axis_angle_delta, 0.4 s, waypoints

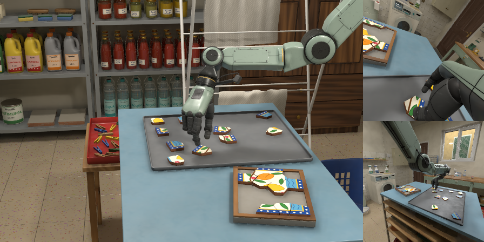R 607 332 60, -9 2 -100, 15 99 0, 23, tips 20 27 149, 20 86 150, 8 52 89, -14 49 80. Base. Camera 53 1732 758, 38 -84 -39, -91 -41 1

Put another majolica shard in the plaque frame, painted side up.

position: 0.3 -0.3 -0.2; rotation: -0.52 -0.15 -0.84 0.9; thumb: 0.0 0.0 0.0; index: 0.0 0.0 0.0; middle: 0.0 0.0 0.0; ring: 0.0 0.0 0.0
base: 0.0 0.0 0.0
